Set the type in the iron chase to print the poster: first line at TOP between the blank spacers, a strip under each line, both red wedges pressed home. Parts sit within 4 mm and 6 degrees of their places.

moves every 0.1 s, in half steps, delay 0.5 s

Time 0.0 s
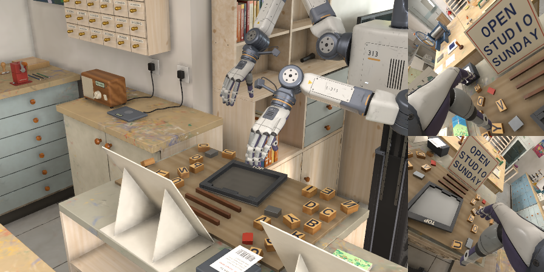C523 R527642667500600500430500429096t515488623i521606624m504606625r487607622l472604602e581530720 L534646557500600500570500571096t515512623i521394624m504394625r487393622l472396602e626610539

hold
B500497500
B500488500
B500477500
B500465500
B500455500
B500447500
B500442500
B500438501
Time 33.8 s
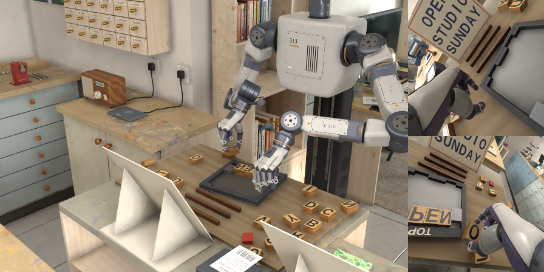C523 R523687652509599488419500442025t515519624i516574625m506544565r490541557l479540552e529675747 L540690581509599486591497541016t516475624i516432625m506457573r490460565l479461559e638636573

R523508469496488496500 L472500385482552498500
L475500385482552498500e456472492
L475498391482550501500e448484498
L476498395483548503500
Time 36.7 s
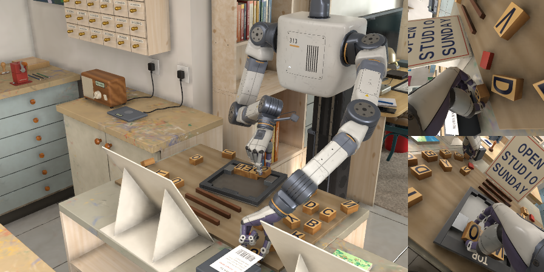C523 R545694625503600498443500417025t516519624i516573625m506545563r490542556l478542551e533678719 L524699515482588456585491448015t515474624i515431625m506457574r490460565l478461559e606629575

R501500499t500497500i501503500 L529470564491486508500
R500494500t500495500i501504500 L533486580489482511500t501483496m500500497r500499497l500500498
R496488499 L535498591489482511500
R490482493499502501500i500502500m500499503r500499502l500499501e489496486 L535500594489482511500m500500497r500499498l500499498
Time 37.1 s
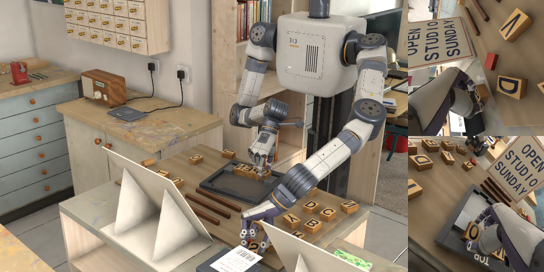C523 R545696625500600500443500418025t516519624i515574625m506545563r490542556l478542551e533678719 L524692516482587455585491449014t515473624i515432625m507456570r490460561l479461555e616626571

R486476488t499502500i499500500m500499509r500499506l501497505 L533502591489482511500
R462480470500504500500t499513500i499489500m500499511r500498510l501497508 L534504592486480511500e560556528
R430488442500508500500 L540502601483476511500m500499499r499499499l500499499
R401498418500512500500t500511500i500489500l500500504 L544502605481474510500
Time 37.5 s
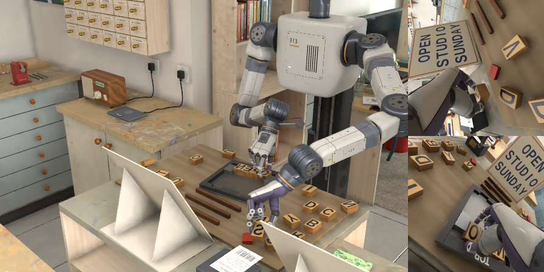C523 R545695625500600500443501418031t516515624i516578625m506545563r490542556l478542551e533678718 L531686528483583446591492459014t515473624i515432625m507456566r490460558l479461553e636621567

R388500408500514500500t500504499i500496499r500500501l500500501 L541500602480474511500
R383500405500514500500t500503500i500497500 L534500590481478510500t500483495m500499499r500498499l500499500
R383500405500514500500t500503499i500495499r500500499e461456423 L527500571486482505500
R395500415499512501500t501509498i501490498m500500497r500500497l501501498 L519508546490488501500
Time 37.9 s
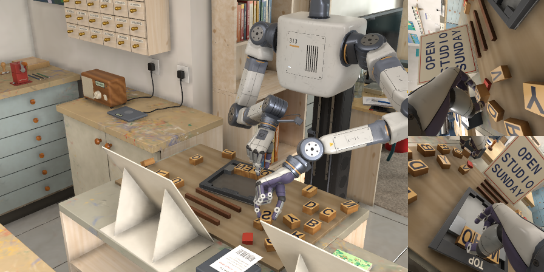C523 R539691621500600500442500419023t515520624i515573625m506543572r490540564l479539557e530676712 L538686547485576437596496471014t515473624i515432625m507456564r490459557l478459552e649631572

R419500434499510501500t500502500i500498500m499500500r500500499l501500500 L510522524
R450502460t501506499i501495499m500500498r500500499l500500499 L503528509497498500500
R476502481t499495502i499506502m500500502r500500502l500500501 L500524503
Ri499505501l500500501 L501514501
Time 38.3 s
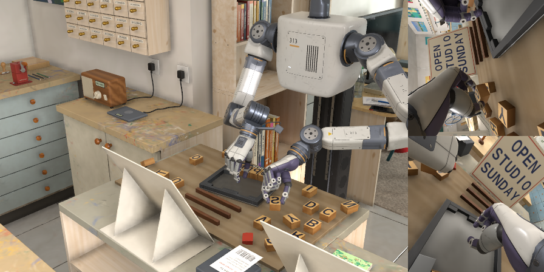C523 R517691603500600501434501425012t515528624i515566625m506543574r490540566l478539559e523669697 L547686566491567426599500488015t515473624i515432625m507455563r490457556l478458551e654642579

L500506500
R500500500t500498500
hold
hold
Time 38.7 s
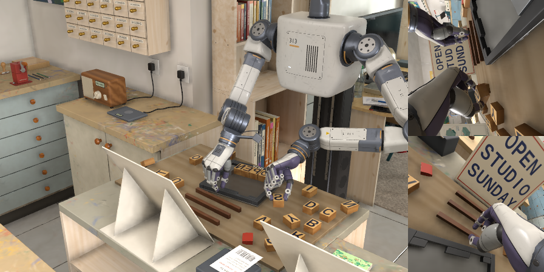C523 R503691591500600501430501428003t516534623i516559624m506543573r490540565l479539558e520664689 L549690570494564424600500492015t514473624i515432625m507455562r490457556l478458551e654646582

R500506500500502500500 L500508500
R501514501 L500518500501500501500
R501532501 L501528501503498500500
R500542500 L501532499503498500500
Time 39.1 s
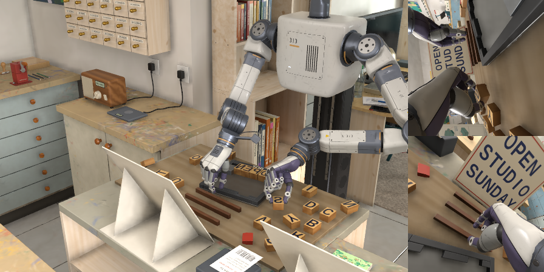C523 R502691591500600500430500428011t515528625i515565625m506543575r490540566l479539559e520664689 L549691570494564424600500492015t514473624i515432625m507455562r490457556l478458551e654646582

R500540500 L500528500
R500526500t500505500i500496500 L500518500501500501500t501488497i502513497
R500512500 L500508500t501496499i501505499
R500506500t500505500i500495500 L500504500t500501500i500499500
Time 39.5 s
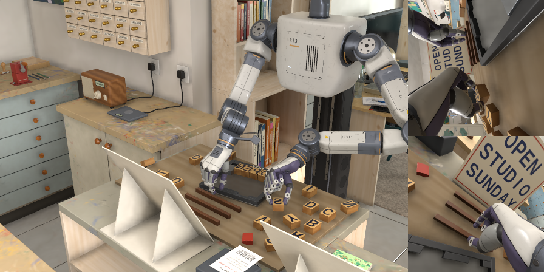C523 R502693591500600500430500429011t515528624i515565625m506543575r490540566l479539559e521665690 L549694570494565424600500492015t514473624i515432625m507455562r490457556l478458551e654647583

R500502500t500505500i501495500 Lt500503500i500497500
Rt500504500i501495500 L500500500t500505500i500495500
Rt500505500i501495500 L500490500t500506500i500495500m500501505r500502504l501502503
R500498500t501505498i501494498m500500499r500500499 L500478500t500506500i500495500m500502507l500501503
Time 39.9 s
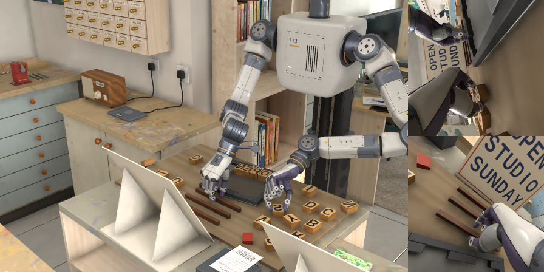C523 R502700591500600500430500429008t515531624i515563625m506543574r490540566l479539559e522666691 L549699570494566425600501493015t514473624i515432625m507455562r490457556l478458551e654649584

R500492500t501512495i501489495m500500497r500500497l500500498 L499466499t500508500i500494500m500502507r500502507l500501504e499482484
R500482500t502517493i503484493l501500497 L501460496503496500500t501506500m500500506r500500504l500501502
R500458500m500500497r500500497 L510466487514486500500m500500505r500500504l501502504
R504440504m500500497r500500497l501501497 L517480478528472500500r500500502
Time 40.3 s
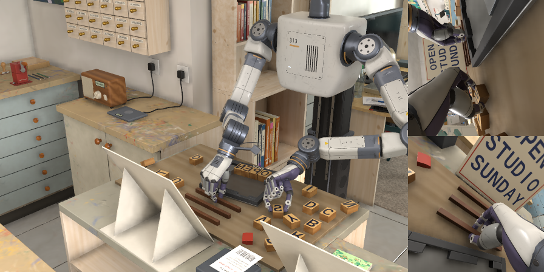C523 R502700591500600500430500429002t515535625i516559626m506543574r490540566l479539559e522666691 L549699570494566425600501493022t514478624i515427625m507455563r490457556l478458551e654648584

R519444523500496503500m500500497r500500497 L527488462545456503500r500500502l501501503
R539464546503492503500i501484494m500500497r500500497l500500498e488510534 L535490452555444508500r500500502
R564486577504488504500m500500497r500500497l500500498e475516563 L542488445561438514500
R585496602504484504500e480524580 L545488445561438522500r500501501l500500501
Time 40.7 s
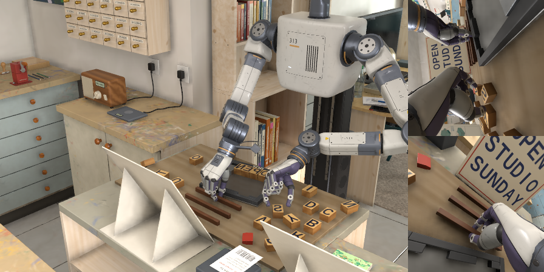C523 R502698591500600500430500429000t515536624i517558625m506544572r490540564l479539557e521665690 L549692570495567426600501495032t515486624i515421625m507457571r490459563l478460555e654645581

R593506613504482504500m500500497r500501497l500501498e497532586 L546490450558440528500
R589508606506482503500e509530581 L546492453549442530500
R563510573506486503500 L536492462536456526500
R536510543504492501500m500501498r499501499l500501499 L524496473524470519500
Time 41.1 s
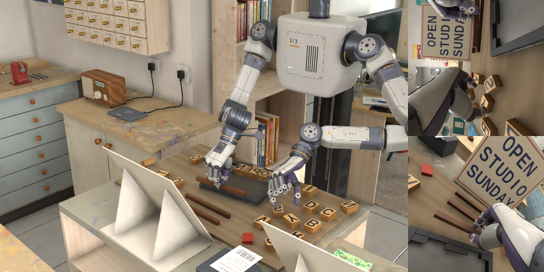C523 R508688597498600501432499427000t515536624i516558625m506544568r490540560l479540554e519667696 L555690563512587452596501527033t515486624i515421625m507457574r490459565l479461559e656642579

R514508517 L510500487511484509500
L501502496503494503500
Rt503515495m500500499r500502499
L500500500
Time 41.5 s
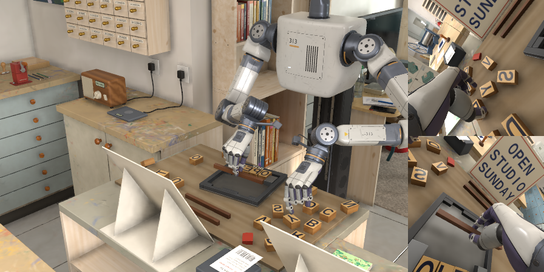C523 R525689618495600503441499419000t515536624i516558625m506544565r490541557l479540552e519672711 L564689554506600492577501564033t515486624i515421625m507457574r490460566l479461560e665637580

hold
hold
hold
R500504500497500503500
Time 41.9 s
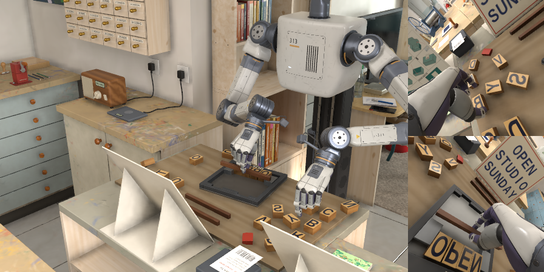C523 R528690621494600504443500418000t515536624i516558625m507545563r490542556l478541551e520673713 L566689552500600500570500571033t515486624i515421625m507457574r490460566l479461560e666637580

R500508503493500504500
R501516504491500506500
R500522506493500504500
R500522503
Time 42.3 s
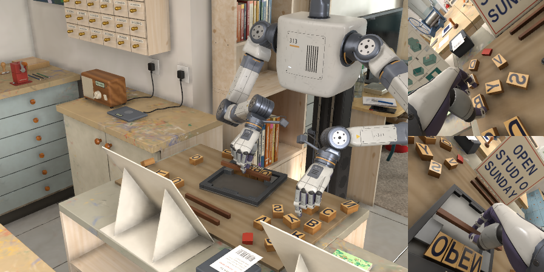C523 R528690621494600504443500418000t515536624i516557625m507545563r490543556l478541551e520673713 L566688552500600500570500571033t515486624i515421625m507457574r490460566l479461560e666637580

R501518499499500501500
R503514497
R506510497499500499500
R504512499496500493500
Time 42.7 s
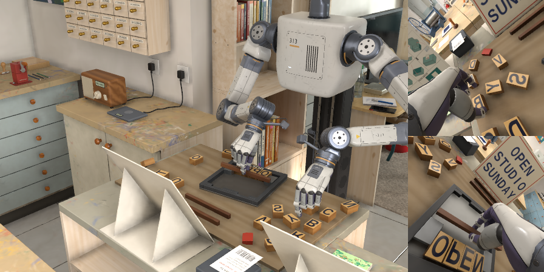C523 R528693622491600499443494418000t515536624i516557625m507545563r490543556l478541551e520674717 L566688552500600500571500571033t515486624i515421625m507457574r490460566l479461560e666637580

R499516501492500489500
R497514503
R499508501t502512496i502488496
R499504499t501504499i501496499
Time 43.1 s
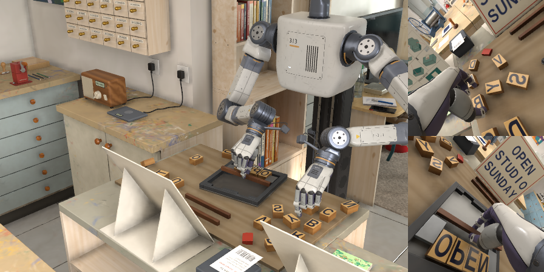C523 R528696621491600498443493418000t515536624i516557625m507545563r490543556l478541551e521674718 L566689552500600500571500571033t515486624i515421625m507457574r490460566l479461560e666637580

Rt500499500i500501500
Rt500497500i500503500
R500500500503500497500t500495500i499505500
R499498499516500487500t500494500i499505500m500499505r500498504l500499502
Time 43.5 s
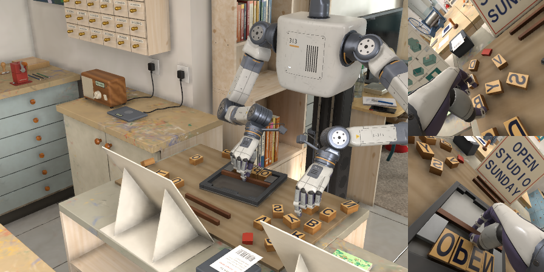C523 R528699622496600495443493418000t515536624i516558625m507545563r490543556l478541551e521674721 L566688552500600500571500571033t515486624i515421625m507457574r490460566l479461560e666637580

R496494496533500476500t499493500i499505500r500499504l501497503
R494490491550498465500t500491500i500508500m500498505r500497504l501498505e465466409
R496490490560498458500t500494500m500500506r500499505e438442396
R494490491553498465500i500504500r500499505e438438410
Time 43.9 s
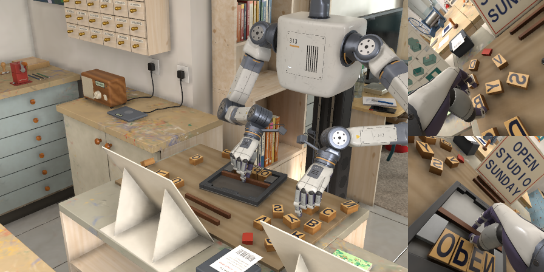C523 R528699621496600495443494418005t515533624i516561625m507545563r490543556l478541551e521674721 L566688552500600500571500571033t515486624i515421625m507457574r490460566l479461560e666637580

R497492497537498475500m500501504r500500504l500500502e457452441
R501494504519500488500l500500502e474472473
R507496510m500500502r500500502e482484495
R512500519501500499500l500500502e481492512
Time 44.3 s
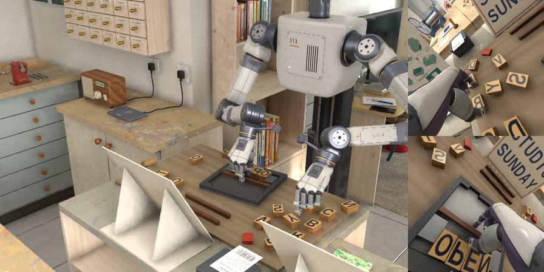C523 R528698621518595525446531422017t515524624i515570626m507543569r490540561l479539556e515668706 L566688552500600500571500571033t515486624i515421625m507457574r490460566l479461560e666637580

R517502526e487498518
R517502526
R515500524
R510500516
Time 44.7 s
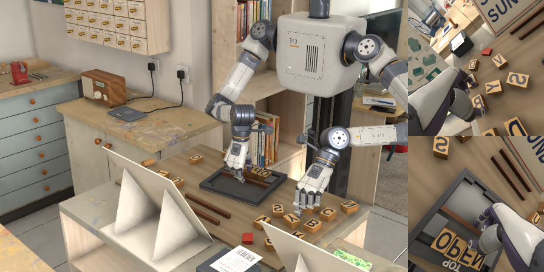C523 R529696622528587541451549428019t515523624i515571626m507544573r490540565l478539558e508662699 L566688552500600500571500571033t515486624i515421625m507457574r490460566l479461560e666637580

hold
R497500497
R494498491 L499500501
R494494491 L491502508500490500500
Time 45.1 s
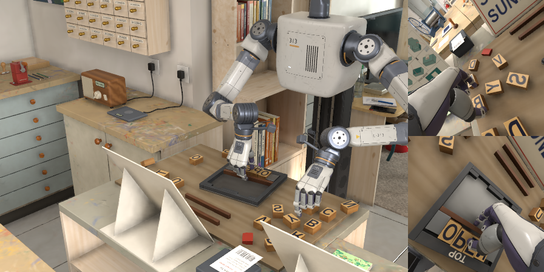C523 R532696627528587541451550428019t515523624i515571626m507543574r490540566l478539560e506662702 L566689552500600500571500571033t515486624i515421625m507457574r490460566l479461560e666637580

R499486496 L478504521500476500500
R497468500 L453508546501448499500
R491452506499500501500t500494501i500506500e477480494 L430510565501422499500
R467458524491504506500t500491501i500509500e463480525 L421510571500414500500
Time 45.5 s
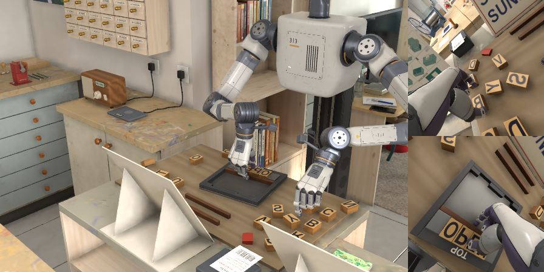C523 R532696627528587541451550428019t515523624i515571626m507543574r490540566l478539560e506662702 L566688552500600500571500571033t515486624i515421625m507457574r490460566l479461560e666637580

R441476546486506511500t500492500 L430508563497424500500
R411488572477510517500 L456504543499452499500
R391494592471512519500 L480500522499476499500
R381498602470514524500
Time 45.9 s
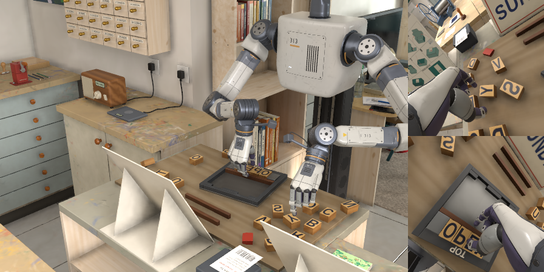C523 R531690627528587541451549428021t515522624i515572626m507543574r490540566l478539560e505660701 L558690560500600501544499590033t515486624i515421625m507457574r490460566l479461560e652648583

R380498603470514526500
R383498597471512525500
R390500590473510524500e491424657
R418506565481508518500e497436612
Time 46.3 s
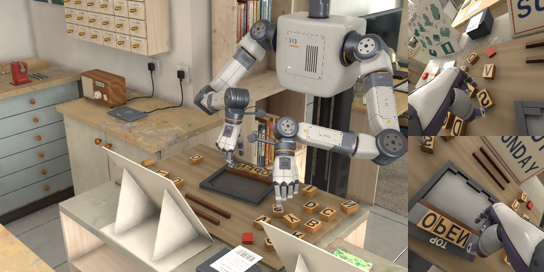C523 R515687639521594526442533426032t515514624i515580626m507543574r490540566l478539560e496657721 L548691569500600500509500600033t515486624i515421625m507457574r490460566l479461560e633658590

R450512540489506511500e502458565
R479518515494504506500
R493524504
R500518500
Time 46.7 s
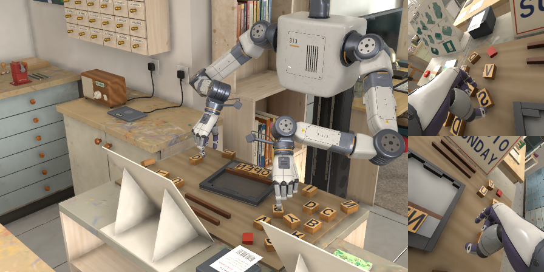C523 R491687658505600505432507427033t515514624i515580626m507543574r490540566l478539560e492646756 L548691569500600500508500600033t515486624i515421625m507457574r490460566l479461560e633658590

R500510500
hold
R500500500
hold
